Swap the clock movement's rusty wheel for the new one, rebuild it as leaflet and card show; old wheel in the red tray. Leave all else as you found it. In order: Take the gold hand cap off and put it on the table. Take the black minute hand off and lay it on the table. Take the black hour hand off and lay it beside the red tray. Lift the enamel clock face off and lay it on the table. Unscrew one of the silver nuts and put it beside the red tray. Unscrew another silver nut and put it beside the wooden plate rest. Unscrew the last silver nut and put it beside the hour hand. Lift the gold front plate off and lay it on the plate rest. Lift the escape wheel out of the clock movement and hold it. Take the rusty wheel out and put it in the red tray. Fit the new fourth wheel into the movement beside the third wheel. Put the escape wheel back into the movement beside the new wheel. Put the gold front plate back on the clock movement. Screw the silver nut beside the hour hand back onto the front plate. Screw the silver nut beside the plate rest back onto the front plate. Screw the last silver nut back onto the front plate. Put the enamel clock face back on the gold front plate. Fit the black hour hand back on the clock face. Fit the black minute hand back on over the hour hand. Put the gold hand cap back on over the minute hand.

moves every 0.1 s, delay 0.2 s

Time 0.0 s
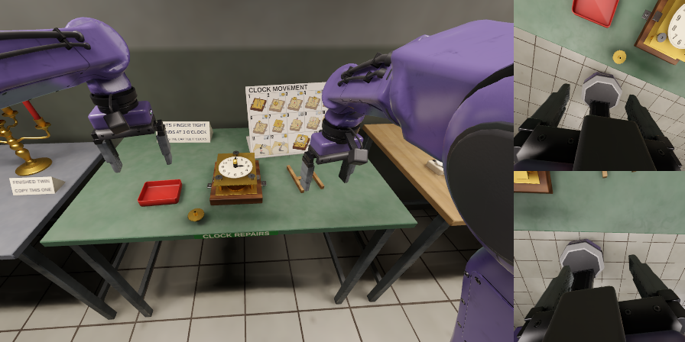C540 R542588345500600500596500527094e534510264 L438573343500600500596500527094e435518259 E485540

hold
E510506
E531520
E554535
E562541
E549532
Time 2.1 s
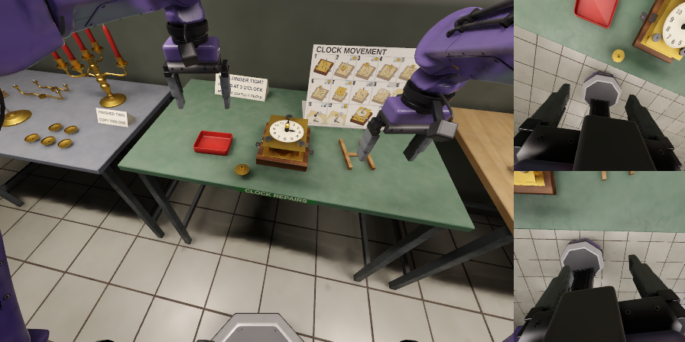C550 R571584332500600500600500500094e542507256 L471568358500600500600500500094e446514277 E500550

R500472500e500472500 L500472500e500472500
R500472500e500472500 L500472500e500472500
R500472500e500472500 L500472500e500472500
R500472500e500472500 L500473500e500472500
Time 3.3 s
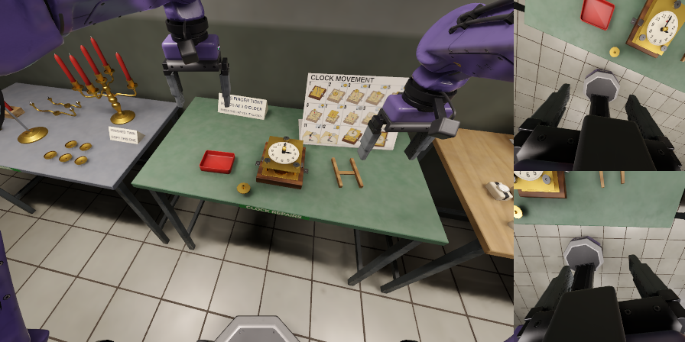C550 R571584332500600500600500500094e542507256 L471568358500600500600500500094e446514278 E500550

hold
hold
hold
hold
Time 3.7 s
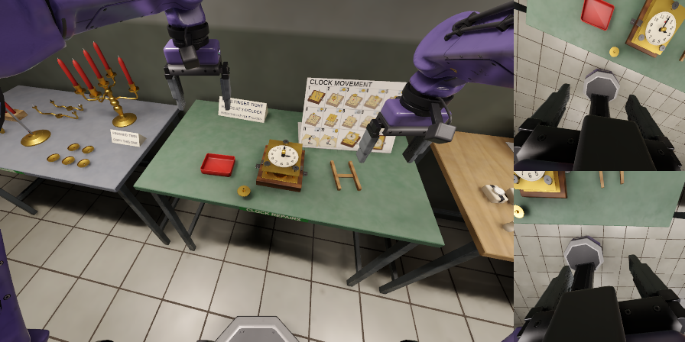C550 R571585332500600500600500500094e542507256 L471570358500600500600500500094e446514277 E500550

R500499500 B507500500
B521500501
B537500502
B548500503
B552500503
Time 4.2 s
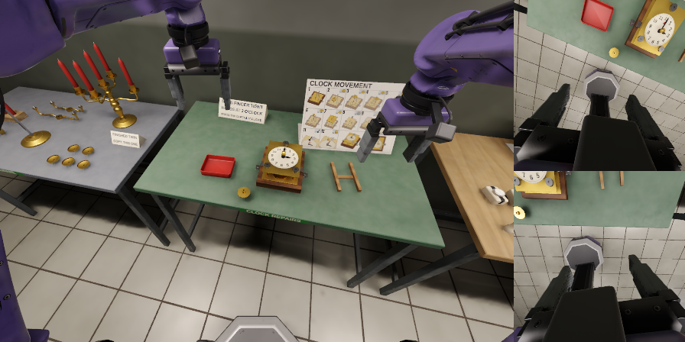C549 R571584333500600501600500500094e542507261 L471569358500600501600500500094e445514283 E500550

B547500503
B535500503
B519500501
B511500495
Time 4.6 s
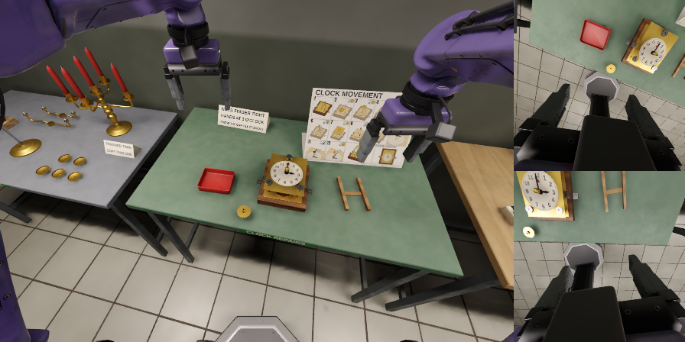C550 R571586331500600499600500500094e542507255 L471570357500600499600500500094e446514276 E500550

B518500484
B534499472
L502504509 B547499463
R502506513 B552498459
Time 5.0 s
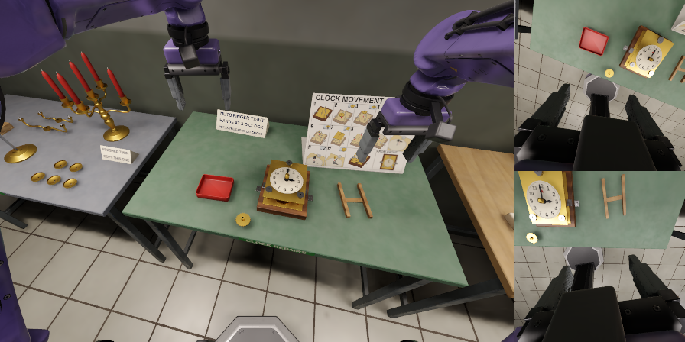C549 R571584333500600501600500500094e543507262 L471568358500600501600500500094e447514284 E500550

B549498461
B539499469
B523500483
R498495489 L498494487
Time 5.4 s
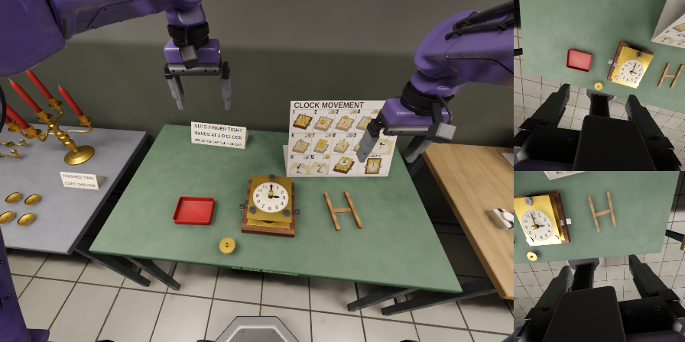C550 R571586331500600499600500500094e543507254 L471571357500600499600500500094e446514276 E500550

R497496490
hold
hold
hold
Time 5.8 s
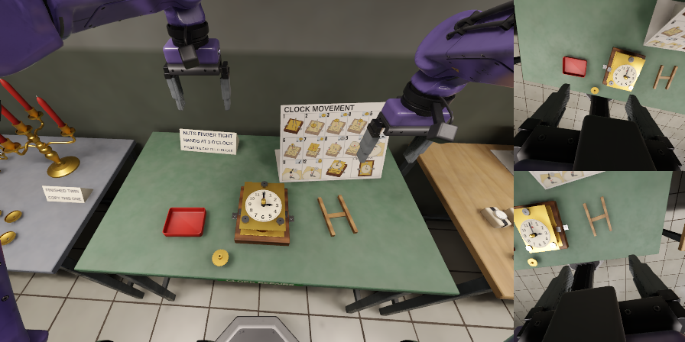C550 R571585332500600500600500500094e542507258 L471569358500600501600500500094e446514279 E500550

hold
hold
hold
hold
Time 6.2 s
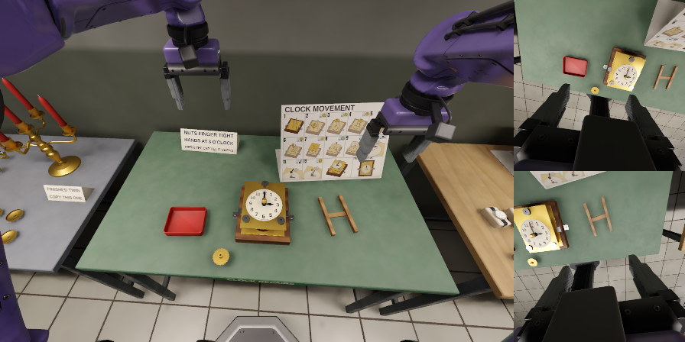C550 R571586332500600500600500500094e542507255 L471570357500600500600500500094e445514276 E500550

hold
hold
hold
R500502499499500500500
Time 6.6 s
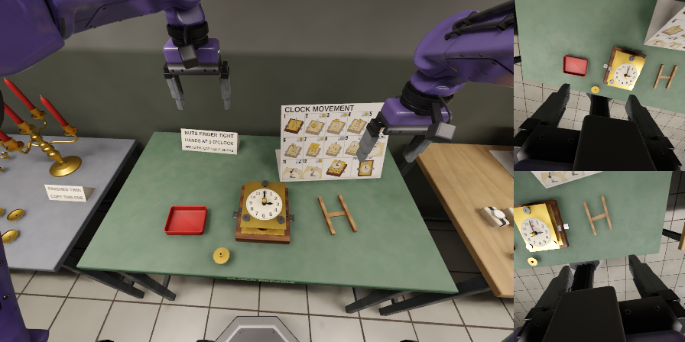C550 R571585332500600500600500500094e542507257 L471569358500600500600500500094e446514278 E500550

R498508494496499500500e506499504
R497517490492499501500e514499508
R495529485487498501500e523499514
R494539481482496501500e532500519
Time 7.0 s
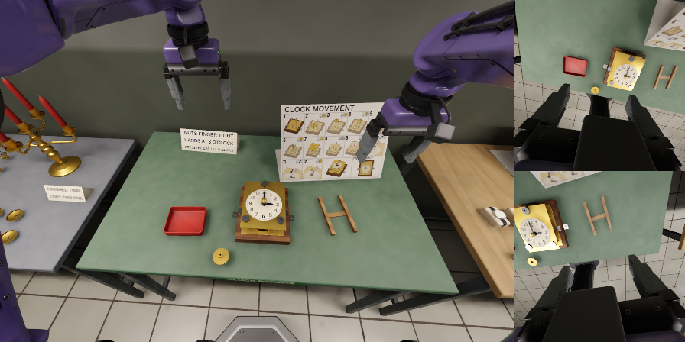C550 R571586331500600498600500501094e544507258 L471569358500600500600500500094e446514278 E500550

R492546475479494500500e540502524
R489549470477491500500e549505528
R487549468478489500500e556510531
R486547469480487500500e563516532
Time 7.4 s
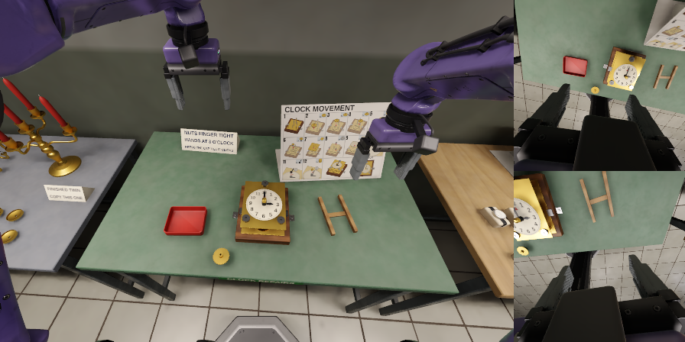C550 R569599325500598478600501505094e555507264 L471569358500600500600500500094e445514277 E500550

R486544474484486500500e568523532
R487540481490486500500e571531529
R487535489496487501500e572538525
R488530498503489502500e572544519
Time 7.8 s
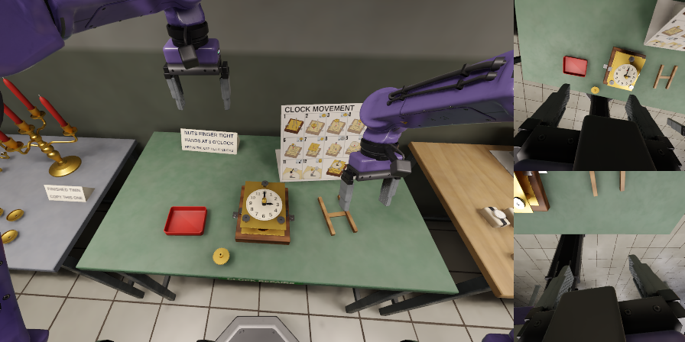C550 R564614315505590457598503519094e576514275 L471569358500600500600500500094e446514277 E500550

R489524508509492503500e570548512
R493518517515496503500e566551505
R497512525518501504500e561552498
R502507531521506504500e554550491
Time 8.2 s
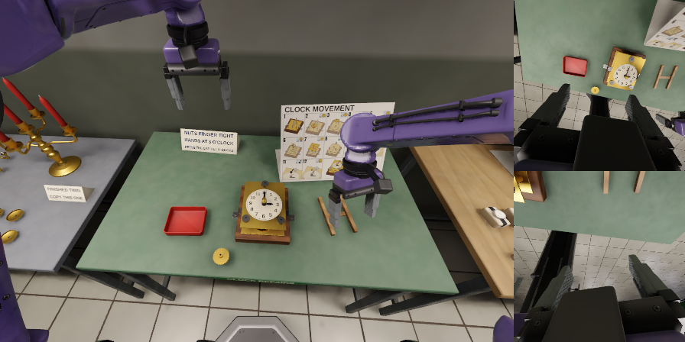C550 R560624314509591460595505531094e599528280 L471570358500600500600500500094e445514277 E500550

R507503533521510504500e547547487
R512499532521512503500e540543484
R515497529519512502500e533537483
R515496524516511501500e525528484
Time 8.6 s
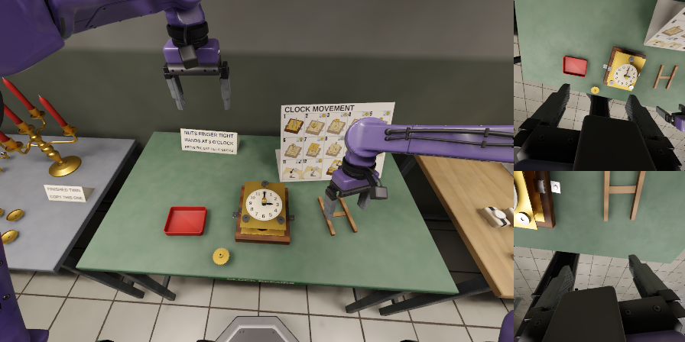C550 R561626324503598481597502526094e615543277 L471569358500600500600500500094e445514277 E500550

R514496518512509501500e517520487
R509497512508506500500e511513491
R505498506
hold
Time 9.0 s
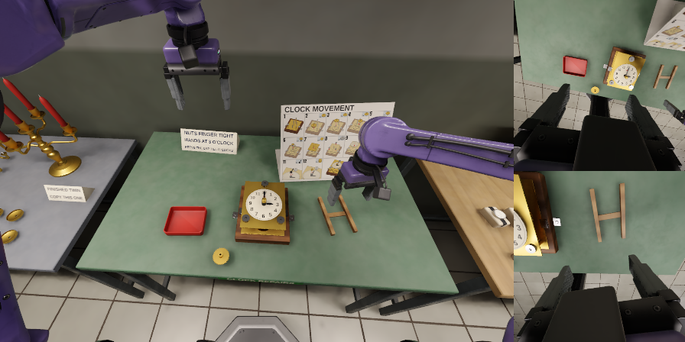C550 R566625332500600498599500514094e621551273 L471569358500600500600500500094e445514277 E500550

hold
hold
R500500500 L504506498500501500500
L509515496500502500500
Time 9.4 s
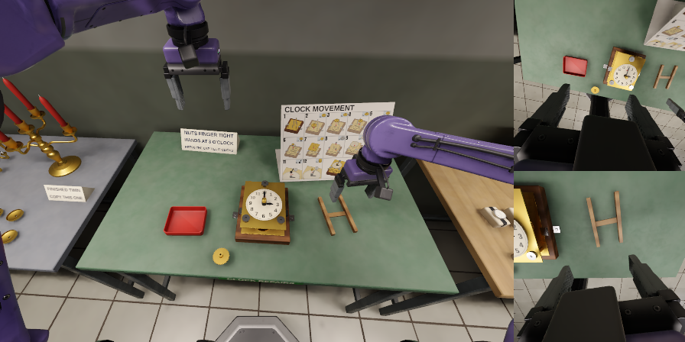C550 R566625333500600500599500512094e622552272 L471569358500600500600500500094e446514277 E500550

L518530492499504500500
L527542489500506500500
L533552487500508500500
L536557485500509500500
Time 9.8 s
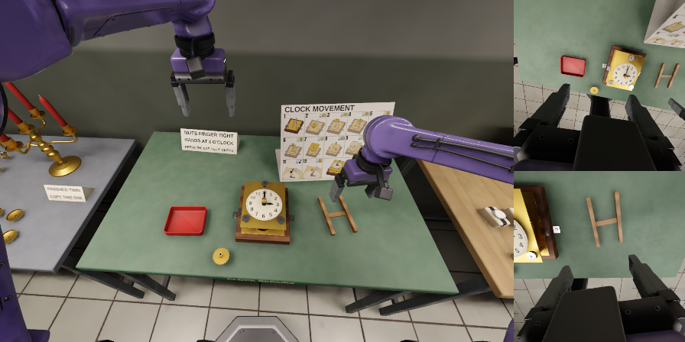C550 R567625333500600500599500513094e622552272 L475577356500600500600500497094e448514277 E500550

L536560485500509500500
L537560484500509500500
L537561485500509500500
L537561484500510500500e514516515
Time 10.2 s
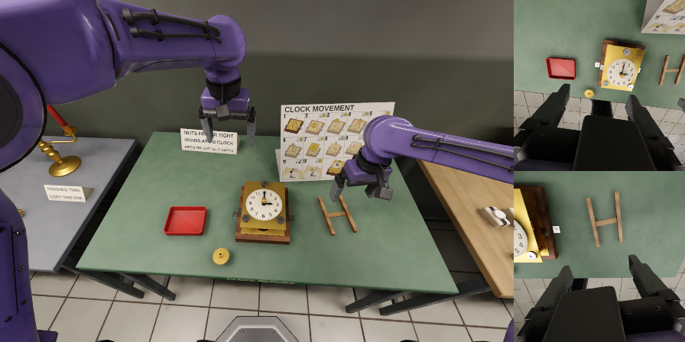C550 R566625333500600500599500513094e622552272 L487596351500600499599500487094e453516279 E500550

L537560484500510499500e512519519
L537559485500509499500e508522522
L533554486501508499500e509523521
L529547488501507499500e506523520
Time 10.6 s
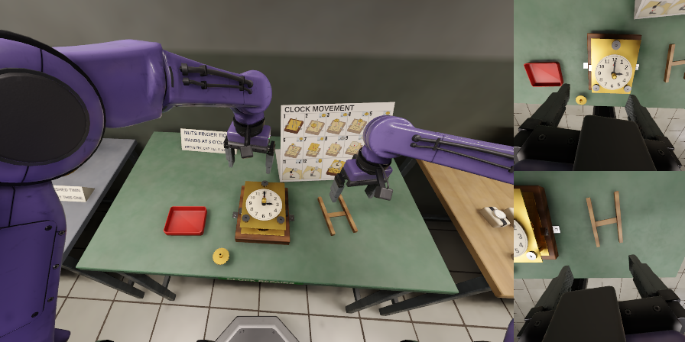C550 R566625333500600500599500513094e622552272 L499616346499600499597500476094e458522284 E500550

L522535490501505499500e503519516
L516524493500504499500e501515513
L509513496e500509508
L504506499500501500500e500505504
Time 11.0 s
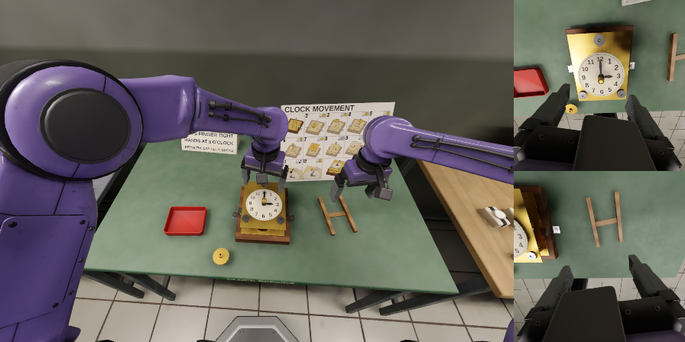C550 R566625333500600500599500513094e622552272 L507629343500600500595500470094e460529290 E500550

hold
L500500500
hold
hold
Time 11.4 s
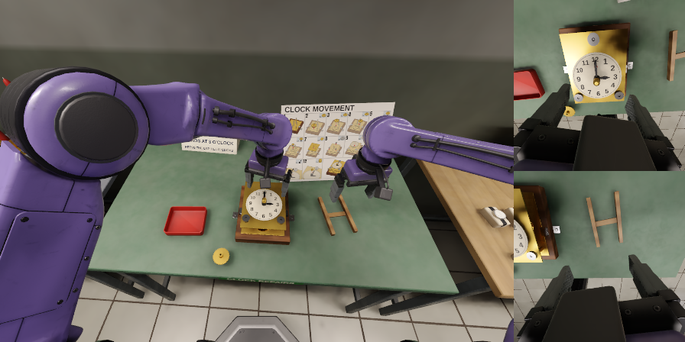C550 R566625333500600500599500513094e622552272 L508630343500600499595500469094e460530291 E500550

L498505500500502500460
L497511499500505500460
L495523499500510500460
L495531499500514500476
L496535499500513500500
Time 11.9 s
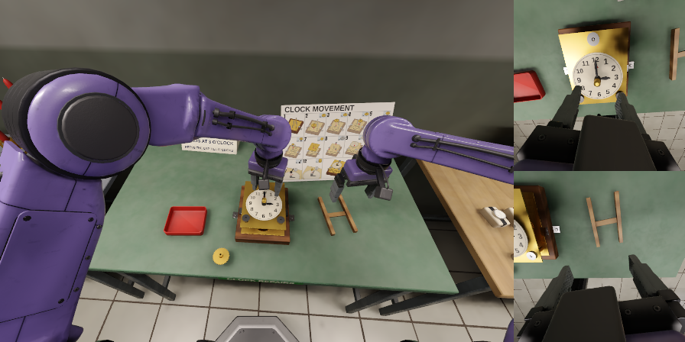C550 R566625333500600500599500513094e622552273 L508633342500600499594500465050e460532292 E500550

L498533499500510499500
L499526500
L499518500
hold
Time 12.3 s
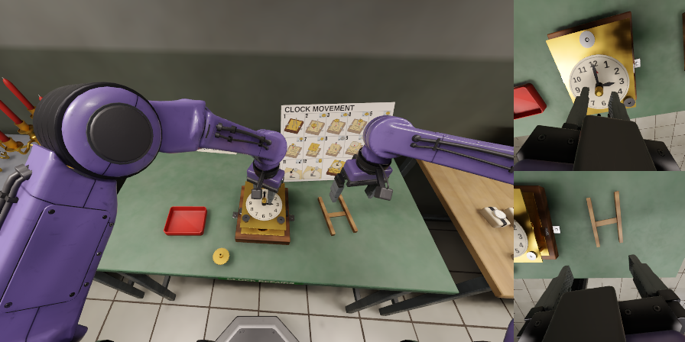C550 R566625333500600500599500513094e622552272 L507644342500600499588500453034e460537295 E500550

hold
hold
hold
R500500500500501500460 L500500500500500500466
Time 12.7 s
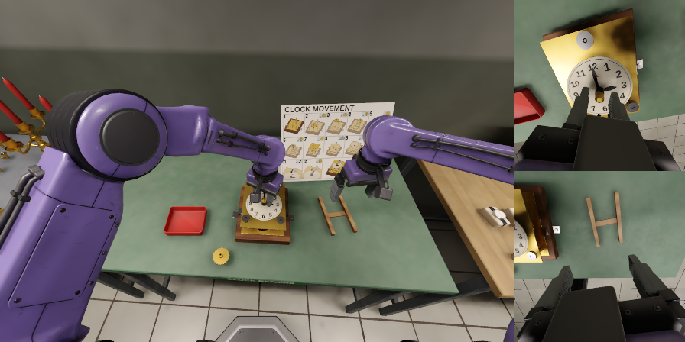C550 R566625333500600500599500513094e622552272 L506646342500600499588499453034e461538296 E500550

R500500500500501500460
R500500500500500500460
R500500500500500500480
hold
hold
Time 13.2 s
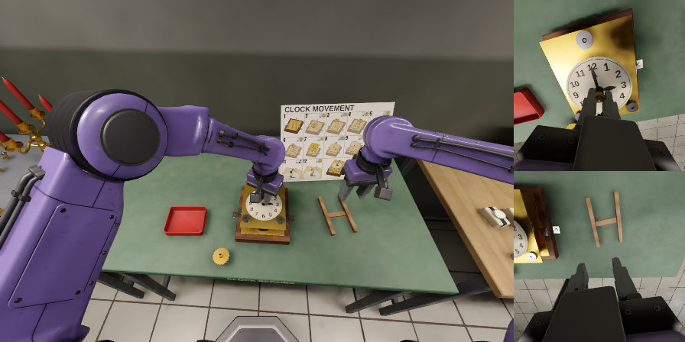C550 R566625333500600500599500512033e622552273 L507646342500600499588500453014e460538296 E500550

L500499500
L500493500
R498500500 L500486500
R491501501 L496478502
R481503502500501501500 L491478504
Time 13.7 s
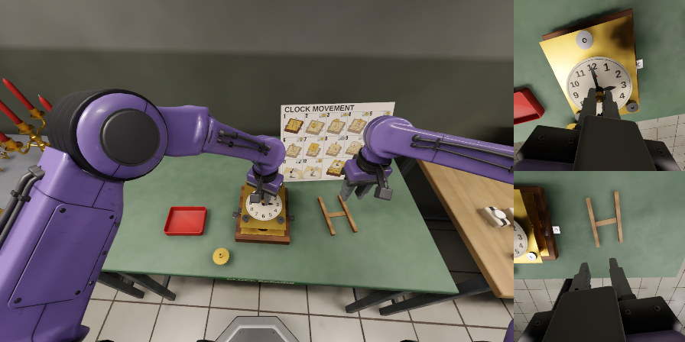C550 R566625333500600500599500512034e622552272 L507645342500600499588499453014e460537295 E500550

R464508505500502501500 L478488512
R448512509500504501500e469490535 L465501520500500500500
R436514511500505500500e458490543 L452512527
R430516513500505500500e451493545 L445518531
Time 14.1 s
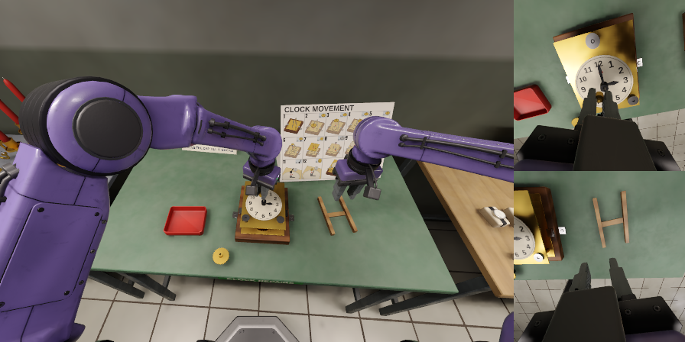C550 R557627334500600500599500510034e616549280 L501640346500600500588500453014e456535296 E500550

R427516512500505500500e445495544 L441521532
R427516511500505501500e442499541 L441523532
R426516511501506501500e440502537 L441524532
R428516511501506501500e439506532 L441525532501500501500
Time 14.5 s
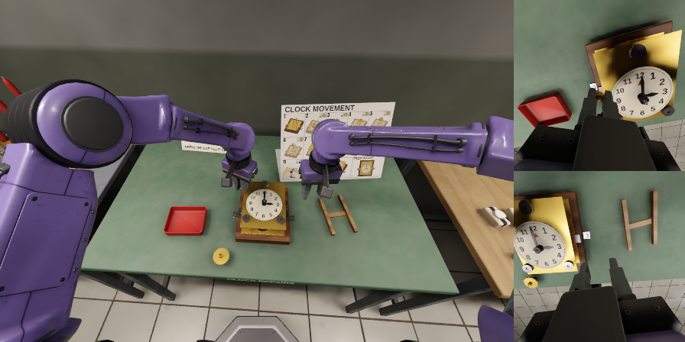C550 R535632338501600499600500504034e599547293 L484646355501600499588499453014e446540300 E500550

R432517511501505501500e442510527 L441526532
R441518509501505501500e448513521 L441527532
R457524506 L441527532
R474530504501503501500 L442527532
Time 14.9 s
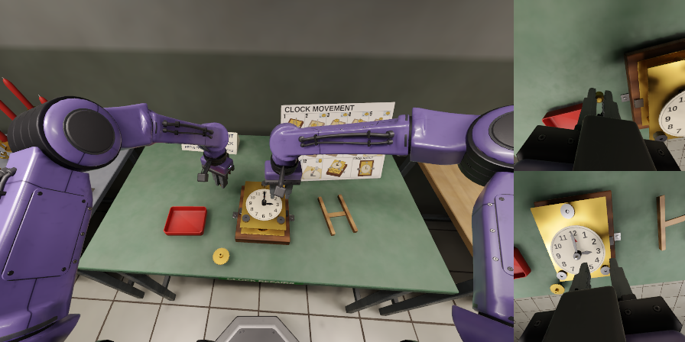C550 R513638341500600499600500498034e580550303 L465655366500600500588500453014e437549305 E500550

R489530502 L445526530
R497525501 L450526528
R500515501 L463528521
R500507500 L476530513
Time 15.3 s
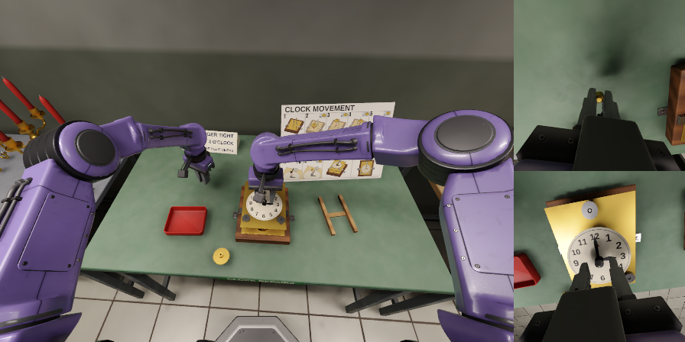C550 R507647342500600500600500496034e573554306 L446663376500600499588500453014e430562308 E500550

R500502500500500500500 L488526506
L496519503
L500511501
hold
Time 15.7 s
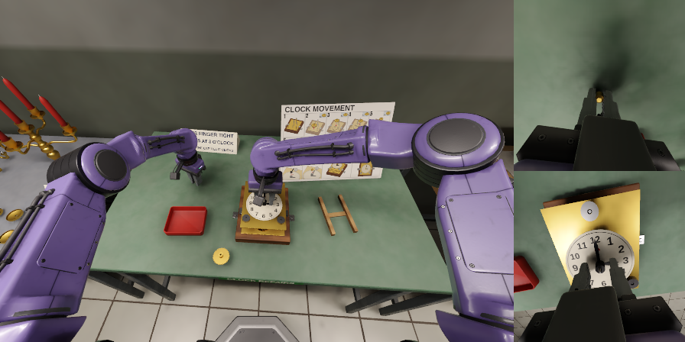C550 R507648343500600500600500496034e573555306 L440672379500600500588500453014e430572309 E500550

hold
hold
R500500500500500500466 L501501500500500500520
hold
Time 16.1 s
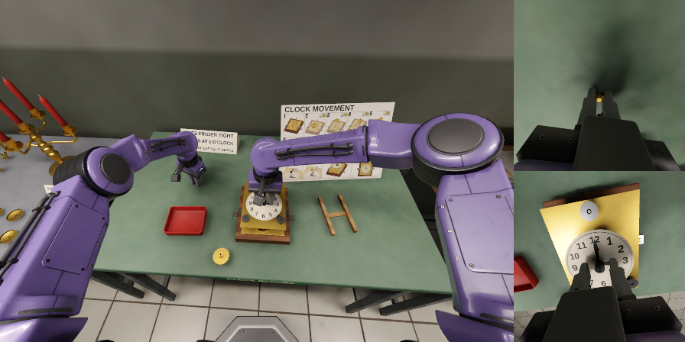C550 R507648343500600500600500496034e572555307 L440673379500600500588500453014e430573309 E500550

hold
hold
R500499499 L500498500
R500492500 L500491500
R500483500e504494498 L501482499500502500500
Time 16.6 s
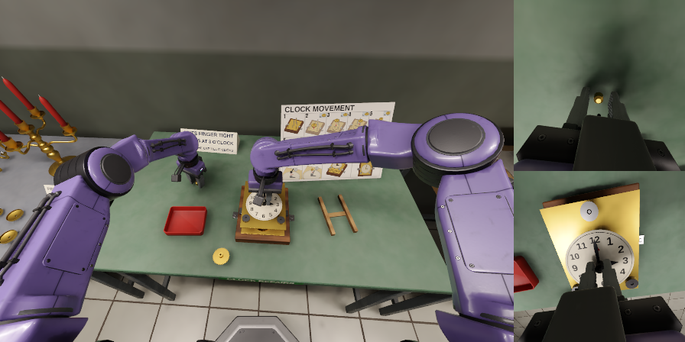C550 R507648343500600500600500496015e572555306 L440673379500600500588500453034e430574309 E500550

R503474500 L506473496500506500500
R508470500 L514467492500511500500
R522479502 L529467483499517500500e499463495
R538492504 L544469475499522500500e503462494
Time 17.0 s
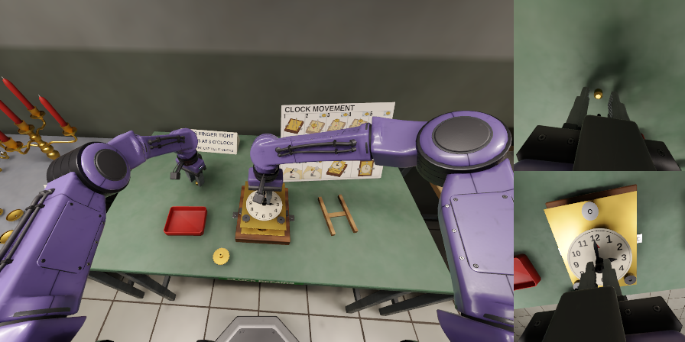C550 R507643342500600500600500496015e575552305 L441668379500600500586500450034e429567308 E500550

R554505506 L555472469499526500500
R565512508e546507487 L560474467500528500500
R570516508e548510484 L562474466500529500500
R572518507e548513482 L562474465500529500500
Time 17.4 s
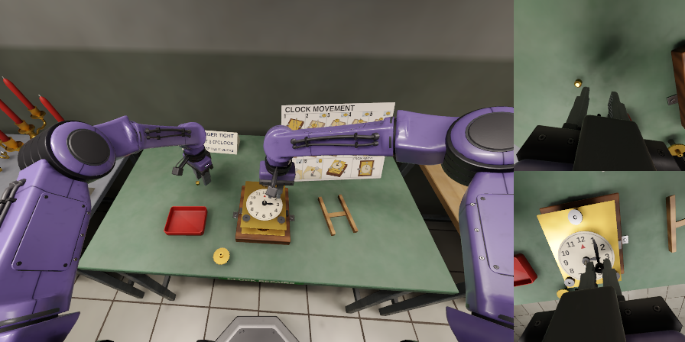C550 R519640344499600500600501496015e586551302 L455658371500600500572500430034e431554306 E500550

R572519507e545514480 L561474465499529500500
R572519507e542515479 L561475465499529500500
R572520507e538515478 L562476465499528500500
R572520507e535516478 L562478465499528500500
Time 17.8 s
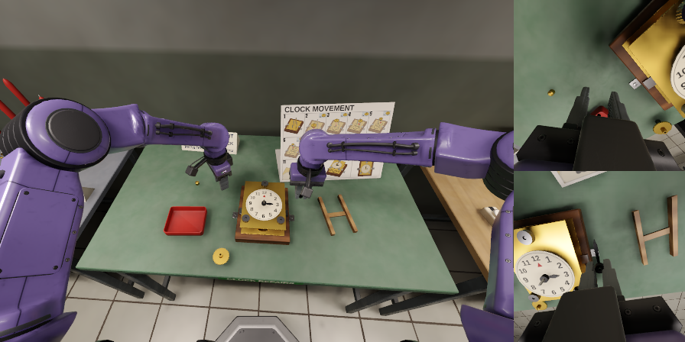C550 R542646347499600500600501496015e601556296 L474650360500600501546501411034e437545303 E500550

R572519508e531515478 L561480465499528500500
R572519508e528515478 L557482467500526500500
R572519508e525516479 L548490472500523499500
R572519507e521517482 L537499479500519499500
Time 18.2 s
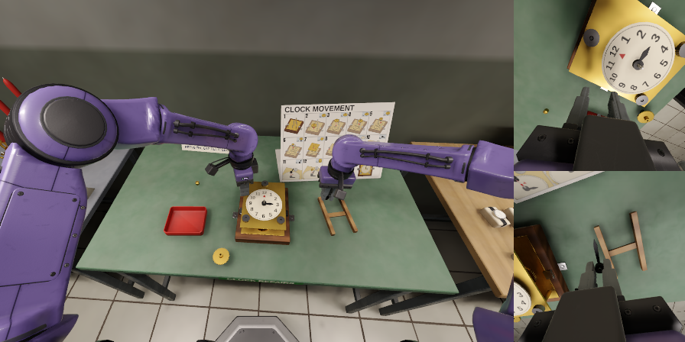C550 R565653349499600500600501496015e612561288 L494643349499600500516500401034e445541301 E500550

R572519508e518516483 L523515487499514499500
R570519508500501499500e514518487 L511527493499509500500
R564519507 L504529497
R554521506 L501525499500502500500
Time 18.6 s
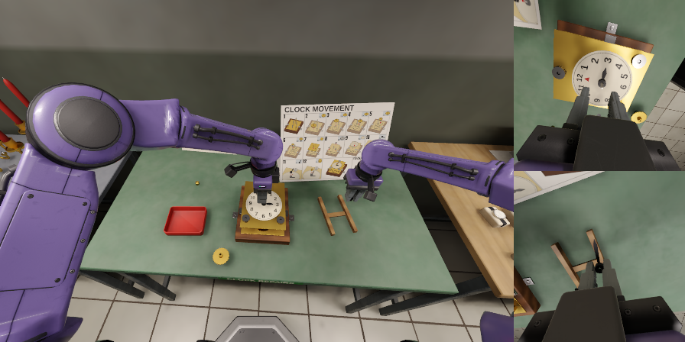C550 R589659352499600500600501496015e618566283 L506643343500600500495500400034e450543302 E500550

R537527503
R521531502 L500507500
R509528501
R503522501
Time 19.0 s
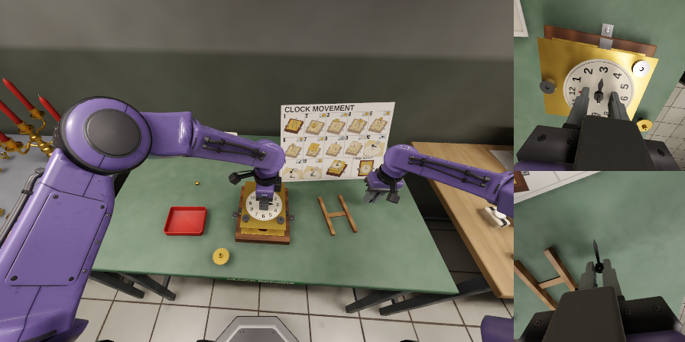C550 R605666354499600499600500495015e619571282 L507651342500600500492500400034e451546303 E500550

hold
hold
hold
R499501499
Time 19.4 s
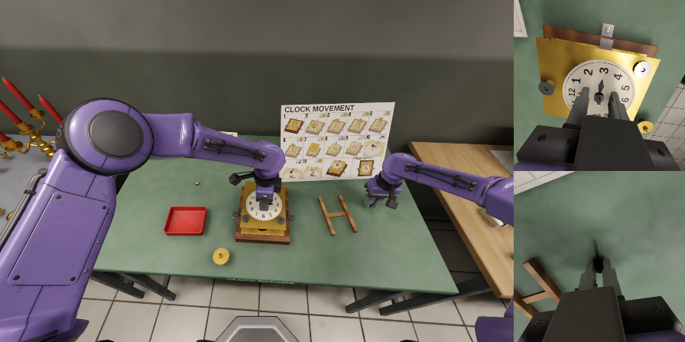C550 R607673354500600500600500495015e618573284 L507651342500600500492500400034e452547303 E500550

hold
hold
R500501500500500500529 L499500500500500500466
hold
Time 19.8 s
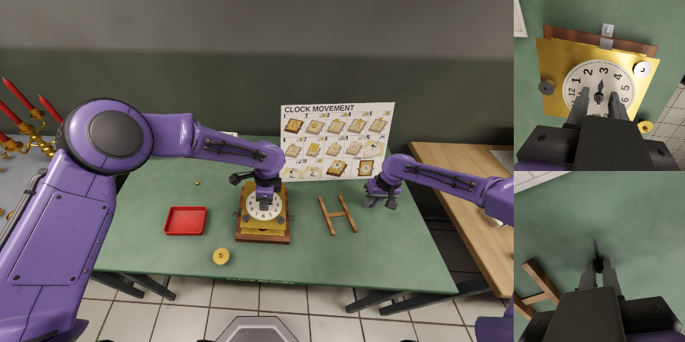C550 R607673354500600500600500495015e618573284 L507651342500600500492500400034e452547303 E500550

hold
L500500500
R499495500500499500500 L500496500
R499487500500498500500 L500488500
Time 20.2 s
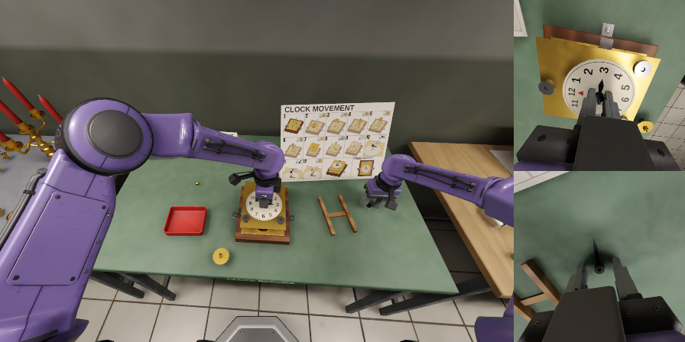C550 R607674354500600500600500495044e618573284 L507651342500600500492500400015e451546303 E500550

R494479499500494500500 L500478500
R484474497500488500500 L499468500
R469473495500480500500e504489494 L493468503
R452475492500472500500e501491498 L483478507
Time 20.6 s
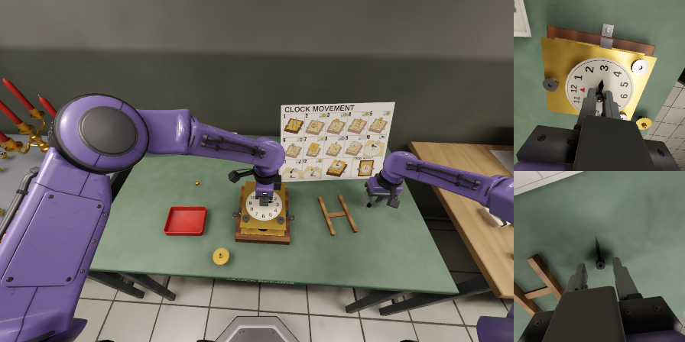C550 R605668354500600500600500501044e619571282 L506645342500600500492500400015e450543301 E500550

R439478490500467500500e496490504 L468493513
R431480490500464500500e492489508 L454508519
R428481489499464500500e487490514 L443516523
R428481489499463500500e484492517 L437522525
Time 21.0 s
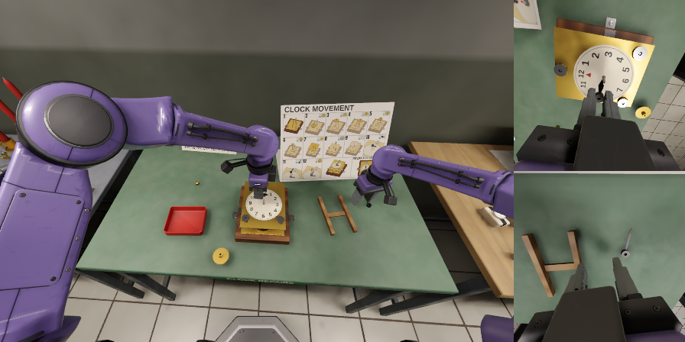C550 R588661351500600500594500533044e618567283 L498641346500600500492500400015e444541301 E500550

R428481488499463500500e481492519 L436525525
R429481488500463500500e478490520 L438530524
R429481488500464501500e474490522 L440533524501499500500
R429481488500464501500e471491523 L441536524
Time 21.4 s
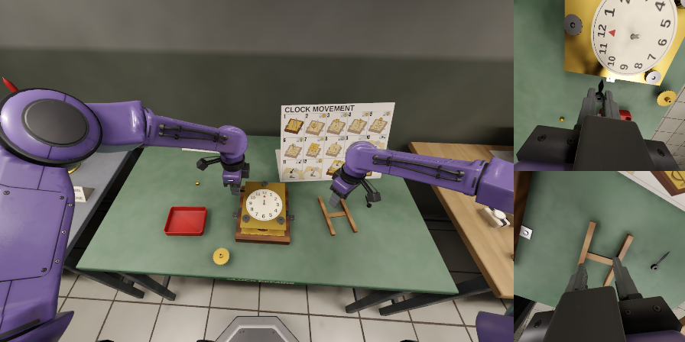C550 R565655348500600500573500569044e613565289 L479649354500600499492499400015e432546303 E500550

R429480489500464501500e469493523 L442537524
R430481489500464500500e467495523 L444537522
R436484489500466500500 L452537518
R445489491500470500500 L465537513
